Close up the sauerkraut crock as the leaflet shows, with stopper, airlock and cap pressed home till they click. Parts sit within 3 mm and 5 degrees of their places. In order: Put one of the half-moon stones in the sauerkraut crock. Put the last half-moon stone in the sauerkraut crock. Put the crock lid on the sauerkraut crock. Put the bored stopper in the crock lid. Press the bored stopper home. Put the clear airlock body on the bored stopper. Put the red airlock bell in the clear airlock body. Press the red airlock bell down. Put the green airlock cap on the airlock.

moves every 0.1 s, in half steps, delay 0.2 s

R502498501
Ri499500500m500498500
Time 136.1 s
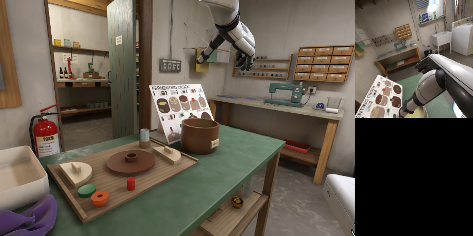C514 R539487428480561577595492531136t521485675i530648677m506649678r482650673l460647646e619434339

Ri497500500m500473498r500485502l500497502
Ri494500500m501437479r501441491l502469509
Ri493500499m502422446r502416458l509424494
Rm503443439r503428424l511413455
Rm502476456r501467433l506444432
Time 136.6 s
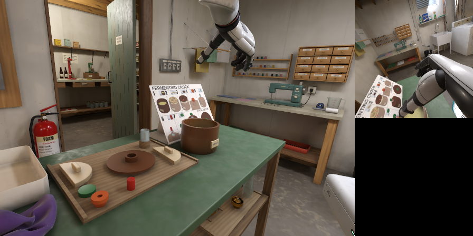C514 R539487428480561577595492531119t521485675i525648677m506601667r483609671l461628653e619434339

Rr501494464l502484451
R502500501m500498491r501500491l501501481
Ri499501500m500500493r501500497l501501494
R493498496500498500500t500506501i499496500l501501495
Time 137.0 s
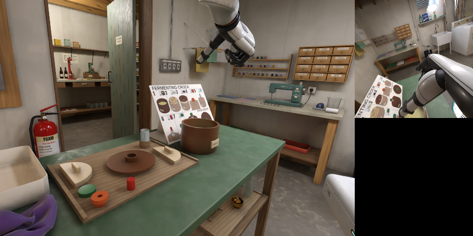C514 R539487428480561577595492531097t521484675i522643678m509562612r485557596l469554590e619434339

R480496491499492497500t500511501i500490500r500500499l500501496
R459500483498486493500t500513501i500488500
R441506475497478491500t500513500i500489500
R426514468495472490500t500512500i500488500
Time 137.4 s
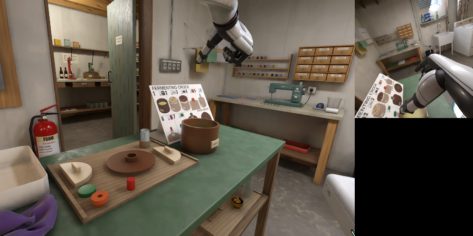C514 R535487427478562576593491535085t522493676i521635678m509562605r486557594l470555585e619434339

R418520467495468488500t500513500i500488500
R414522466495466488500t500513500i500489500
R416524467494464487500t500512500i500488500
R420524468494464487500t500511500i500488500
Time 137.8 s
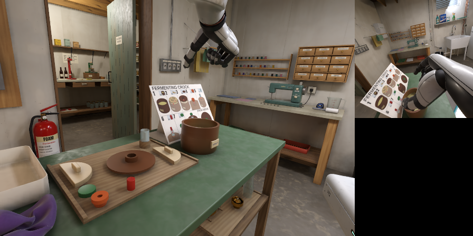C514 R518491419469566568583484553061t522508677i521620678m509562605r486557594l470555585e613435339

R422524468494464487500t500510500i500489500
R424524469494464487500t500510500i500495500
R428526470494464487500t500502500i500496500l501500499
R426528470494464487500t500513498i501484497m500500497r500501497l501501497
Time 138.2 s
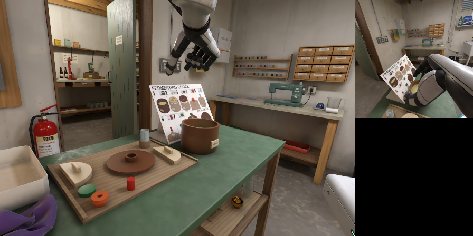C514 R499497411461573556565478573041t522522677i522607678m509562605r486557594l470555585e607437338

R427528472493464489500t500502500i500499500m500500501r500501500l501500500
R429528473493464489500t500509499i500493499m500500499r500500499l500500499
R431530473495464490500t500497501i499508501m500500502r500500502l500500501
R427532472494462487500
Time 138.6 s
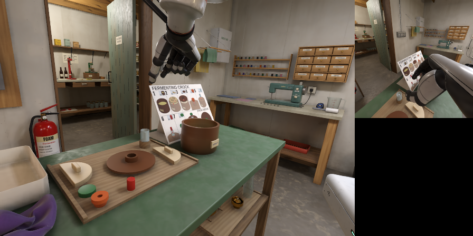C514 R482504404457580542542476588029t522531676i522599677m509561604r486557592l470556584e601439338

R430534475494464487500t500496501
R432534476493464489500
R432536476493464489500
R430538475495464490500
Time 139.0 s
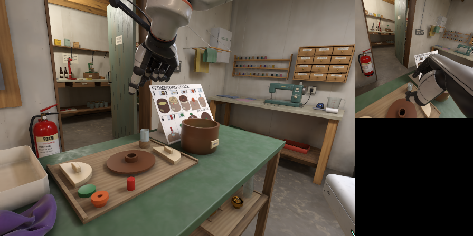C514 R468512397457585529518477596033t522529677i521604678m509561605r486557594l470556584e595442339

R430542475495464488500
R434546477493466489500
R436548477493466489500
R433554478493464489500
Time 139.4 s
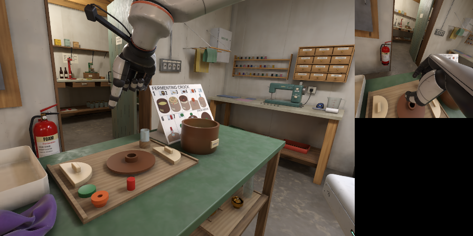C514 R450523390461591512487481597034t521528677i521605678m509561605r486557594l470556584e586446340

R435558479495464490500
R439564480495466490500
R443568482493466489500
R452574487494468492500
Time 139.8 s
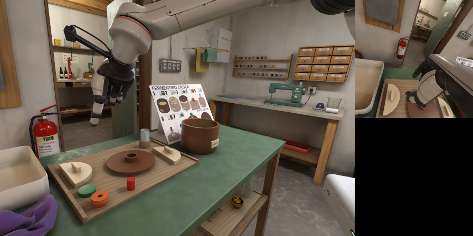C514 R436536383470595499460488591034t522528677i521605678m509561605r486557594l470556584e575455343

R459576491494470492500
R473570493496474494500
R484560499496480494500
R493544502497486497500
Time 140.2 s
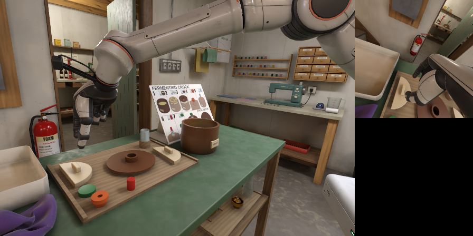C514 R426553379481598489439497580034t522528677i521605678m509561605r486557594l470556584e564467347

R497528503498492499500
R501514503497496501500
hold
hold
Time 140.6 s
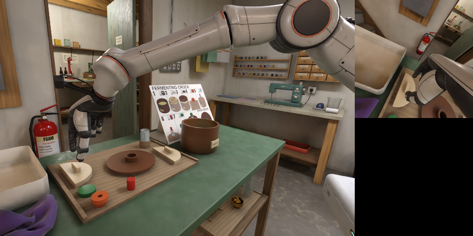C514 R424562379485598486432500573034t522528677i521605678m509561605r486557594l470556584e559473349

hold
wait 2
R504496501
R506496502
R504496501
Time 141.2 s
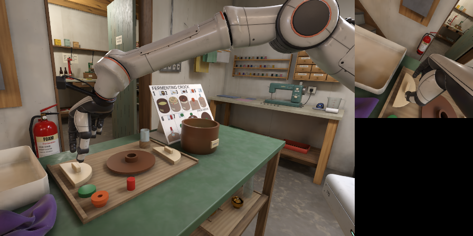C514 R424563379485598485432500573034t522528677i521605678m509561605r486557594l470556584e559473350

hold
hold
R499508496500498500500
R496520492
R497532495
